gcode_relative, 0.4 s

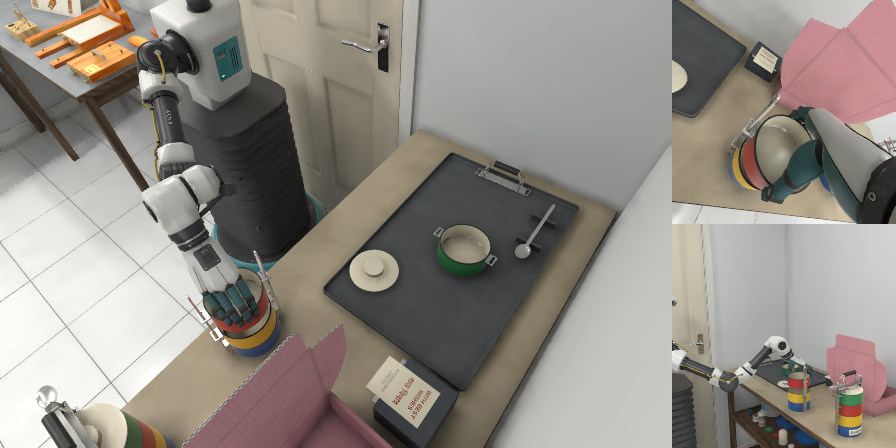R 632 -470 948, 0 0 -100, 98 -19 0, 96, tips 15 -12 121, 21 116 117, 4 116 119, -13 113 118, -28 111 98. Base. Camera 1097 -612 1649, -46 43 -77, 76 65 -9

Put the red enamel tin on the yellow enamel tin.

G91 G1 X0.0 Y0.4 Z-26.4
